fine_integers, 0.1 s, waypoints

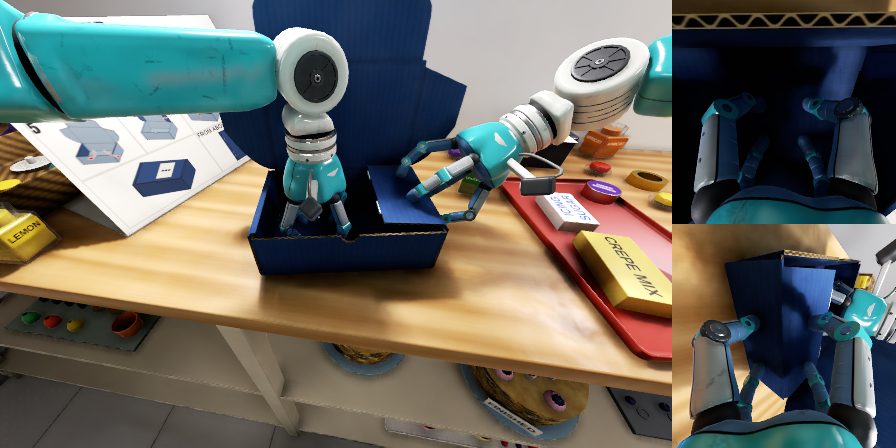R 454 -123 69, -3 76 -65, 69 48 54, 70, tips 0 -42 123, 41 0 123, 0 42 123, -43 0 123. L 442 28 14, 0 0 -100, -74 68 0, 55, tips 0 35 122, 33 0 122, 0 -33 121, -33 0 121. Base. Head 0 41. Camera 157 -1 273, 75 0 -66, 0 -100 0
45404,-12295,6915,-9408,-24042,-10971,7025,0,-4184,12284,4149,0,12297,0,4181,12319,-4300,0,12286,44214,2819,1353,12640,-28738,50,5505,0,3508,12174,3350,0,12153,0,-3336,12147,-3284,0,12130,0,0,0,-3,7191

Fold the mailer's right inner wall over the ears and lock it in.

45428,-11979,6410,-9463,-24317,-10390,6075,0,-3384,12284,3349,0,12297,0,3381,12320,-3450,0,12285,44180,3119,-284,12641,-28671,206,6034,0,3627,12313,3633,0,12305,0,-3633,12279,-3636,0,12269,-8,0,0,28,7093
